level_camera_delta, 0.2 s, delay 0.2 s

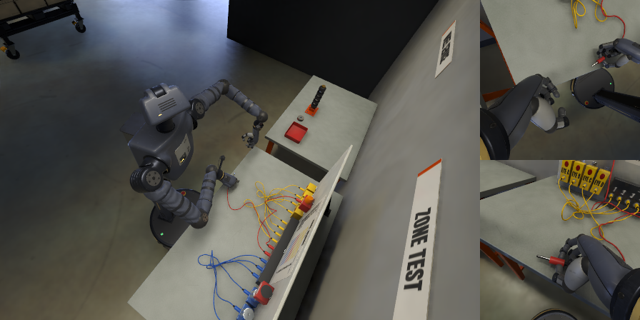R 92 1301 733, 17 91 37, 91 0 -42, 2, tips 18 34 106, 21 58 108, 6 43 65, -9 41 57, -21 40 52. L 157 1168 950, -77 64 -3, -59 -68 43, 13, tips 17 -27 106, 17 -67 108, 7 -43 74, -10 -40 66, -22 -39 60. Base. Camera 1311, 9 82 57, 99 -11 0

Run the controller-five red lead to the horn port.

R501452448504518506498t501510494i500489494m500501498r499502499l500501499 L500500500500500500501t500500501i500500500m500500500r500500500l500500500 B500500500
